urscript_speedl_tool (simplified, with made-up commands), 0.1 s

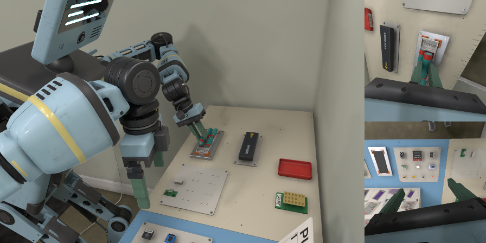R -95 344 417, 0 100 0, 15 0 99, 110. L 20 538 886, 41 90 -16, -84 44 33, 17. Camera 590, -5 47 88, 99 10 0

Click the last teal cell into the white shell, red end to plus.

right: speedl(in_tool([0.000, 0.000, 0.000, 0.00, 0.00, 0.00]), a=5)
right: rq_move(0)
left: speedl(in_tool([-0.001, 0.014, 0.037, 0.00, 0.00, 0.00]), a=5)
left: rq_move(255)
